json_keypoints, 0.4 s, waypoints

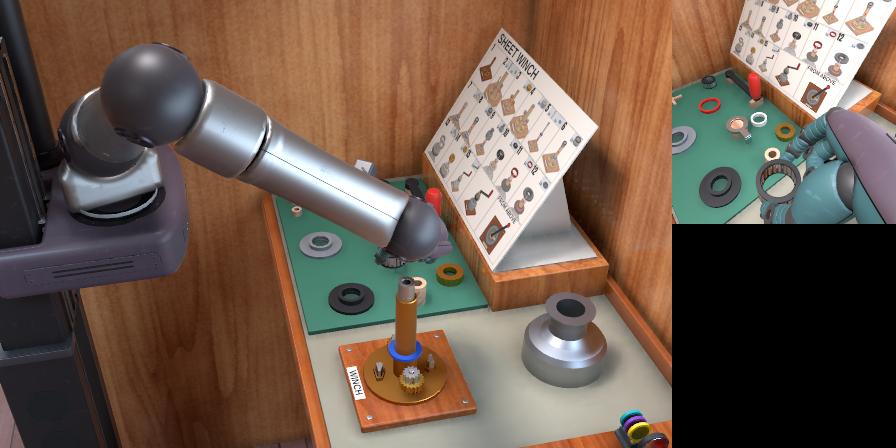R 453 -93 220, -31 48 -82, 84 54 0, 23, tips 14 20 125, 14 72 125, 6 45 62, -10 42 56, -22 42 51. Base. Camera 206 -1041 954, 14 81 -57, 98 -19 -3
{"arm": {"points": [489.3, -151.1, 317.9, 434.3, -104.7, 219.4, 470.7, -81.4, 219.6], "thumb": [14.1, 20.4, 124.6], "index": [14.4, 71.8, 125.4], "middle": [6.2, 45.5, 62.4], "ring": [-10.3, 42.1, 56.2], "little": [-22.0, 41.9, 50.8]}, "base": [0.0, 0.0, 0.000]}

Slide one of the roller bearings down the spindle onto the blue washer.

{"arm": {"points": [491.7, -216.9, 331.3, 445.3, -164.3, 232.9, 469.7, -150.1, 233.1], "thumb": [15.1, 34.5, 122.2], "index": [16.2, 58.3, 122.5], "middle": [6.2, 45.5, 62.3], "ring": [-10.6, 42.3, 56.1], "little": [-21.6, 41.9, 50.6]}, "base": [-0.2, -0.2, 0.000]}
